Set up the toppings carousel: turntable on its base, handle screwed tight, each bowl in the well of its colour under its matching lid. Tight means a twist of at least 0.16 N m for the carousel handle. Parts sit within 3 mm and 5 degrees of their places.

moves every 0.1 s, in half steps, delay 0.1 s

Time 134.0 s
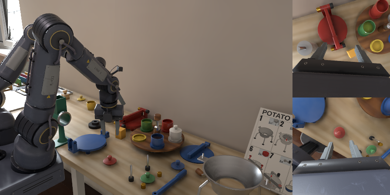C520 R465638510499599516600501501046e436526453 L465629592542588521544499410080e369539569

R489540509510464501500 L408470538
R491546505509464502500 L404470540
R493546505509466502500 L408472538500498503500
R495540503507470501500 L427478530
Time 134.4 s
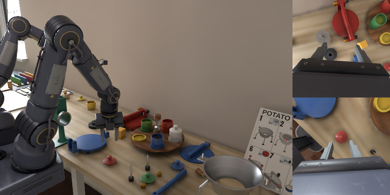C520 R464646512494598521597501524046e441527458 L447623599542588521546500411080e356534570

R497530500506478500500 L446482520500498500500
R497516500503488500500 L470490511
hold
hold
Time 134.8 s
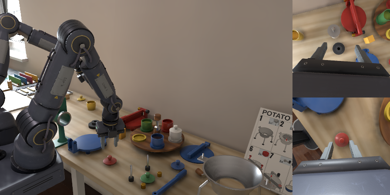C520 R463653512490597524592500540046e448530462 L435620605542588522547500412080e345531569

R498498499500500500500
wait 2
R498498499
R497498497
hold
R498498499
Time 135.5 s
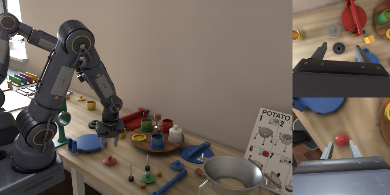C520 R463653512490597524592500540046e448530461 L435620605542588522547500412080e345531569

hold
hold
R499522502
R499546504
R499556504
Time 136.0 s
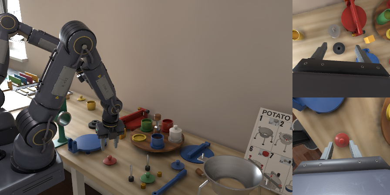C520 R463658513490597523592500540046e452533465 L435620605542588522547500412080e345531569

R499552502500500500466
R498542499
R498528499
R498514499
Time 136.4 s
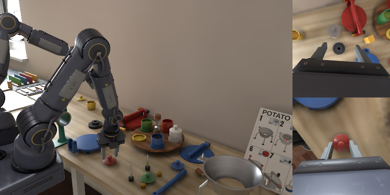C520 R463667513489597523592501540042e460538471 L436620605542588522547500412080e345531569

R498504499 L498500499
hold
hold
L498498499
R498500499500500500492
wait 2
R498464499500504500500
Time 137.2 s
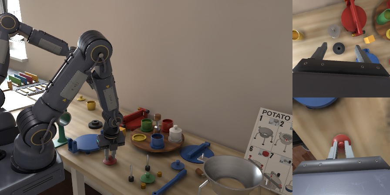C520 R463668513489597523592500540018e461539471 L436620605542588522547500412080e345531569

R500428500501510498500
R502404504501518498500
R508394509500526500500
R518396515499528502500
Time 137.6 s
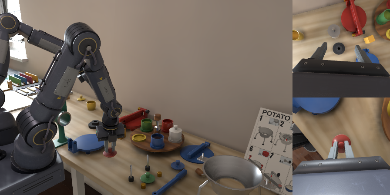C520 R464652514492597525595500530018e445529461 L436620604542588522547500412080e345531569

R531398526500530500500
R545410540500532500500
R558428552500534500500
R571446562500534500500
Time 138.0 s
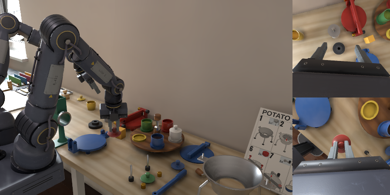C520 R472632520498597526600500507018e438526456 L436620604542588522547500412080e345531569

R574460567500534500500
R577468570501534498500
R580472570501536498500e525514573
R580474570501536498500
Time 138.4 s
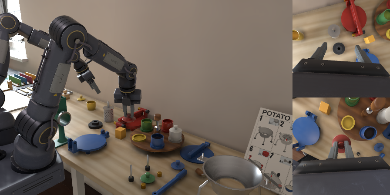C520 R486624533503597525599500485018e443528465 L436620605542588522547500412080e345531569

R579476571501534498500
R581478571501536498500
R581480571501536498500
R580482570501534498500
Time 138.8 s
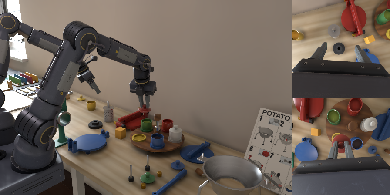C520 R506619551511597523590500456018e450535486 L436620605542588522547500412080e345531569

R581486571498532499500
R580498570501530498500
R577516567501530498500
R560550550501530498500
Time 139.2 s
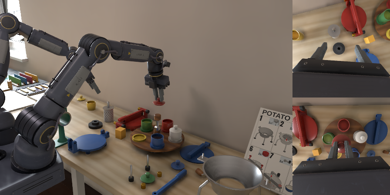C520 R521618565515597520579500438018e456546500 L436620605542588522547500412080e345531569

R540576533501528498500
R521574515503522497500
R507556504501514498500
R501530498
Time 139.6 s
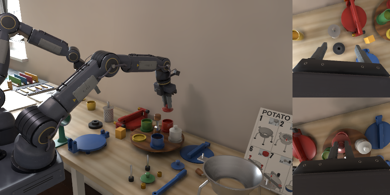C520 R531632573519597516565500424018e462561511 L436620605542588522547500412080e345531569

hold
R498498499501500498500
hold
hold
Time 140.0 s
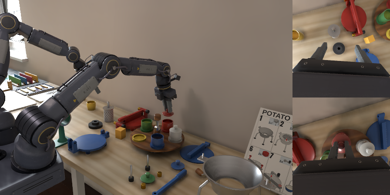C520 R532636573520597516563500422018e463563512 L436620605542588522547500412080e345531569

R497520500
R497544500
R498546499
R498530499
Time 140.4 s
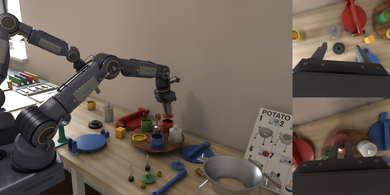C520 R532642573520597516563500422018e463565513 L436620605542588522547500412080e345531569

R498522499
R497518500
R498508499
hold
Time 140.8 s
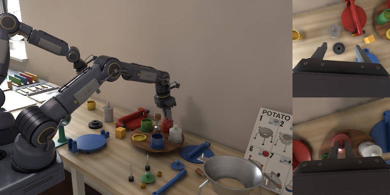C520 R532646573520597516563500422018e464566513 L436620605542588522547500412080e345531569

hold
hold
R498500499500500500524
hold
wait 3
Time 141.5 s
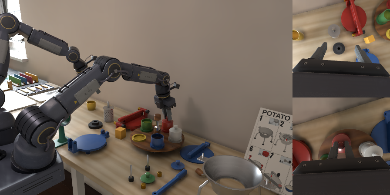C520 R532647573520597517563500422028e464567513 L436620605542588522547500412080e345531569

hold
hold
hold
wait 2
R498468496 L487510531499494502504
